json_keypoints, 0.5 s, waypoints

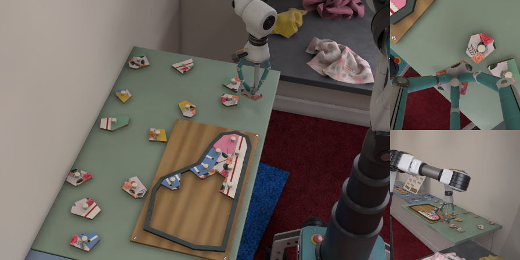R 373 -289 73, 1 0 -100, 17 -99 0, 10, tips 0 -11 199, 10 6 199, -9 5 199. Base. Camera 379 1156 1420, 9 -67 -73, -99 -13 1
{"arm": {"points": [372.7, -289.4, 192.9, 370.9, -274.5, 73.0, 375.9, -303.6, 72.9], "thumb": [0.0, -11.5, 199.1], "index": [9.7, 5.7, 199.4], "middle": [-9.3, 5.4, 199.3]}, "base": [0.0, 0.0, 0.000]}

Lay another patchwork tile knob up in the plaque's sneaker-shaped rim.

{"arm": {"points": [408.0, -144.4, 201.0, 400.7, -137.9, 81.0, 416.2, -150.6, 81.0], "thumb": [0.0, -6.2, 197.3], "index": [2.4, 0.9, 196.6], "middle": [-2.0, 0.8, 196.5]}}
